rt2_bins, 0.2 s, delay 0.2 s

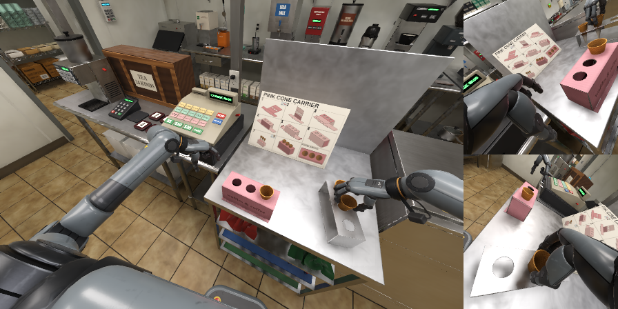R 506 -292 999, -1 -1 -100, 45 89 -1, 38, tips 17 20 123, 26 74 125, 6 75 124, -13 41 63. L 533 248 1013, 3 -19 -98, -77 62 -14, 56, tips 17 3 123, 28 -95 125, 6 -44 75, -13 -41 66. Base. Camera 128 22 1526, 67 20 -72, 28 -96 0

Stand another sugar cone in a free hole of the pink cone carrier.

0 128 130 165 128 128 128 193 128 128 128 128 128 128 128 128 128 128 128 127 128 128 128 128 128 128 106 128 128 128 128 128 128 128 128 128 128 128 128 128 128 128
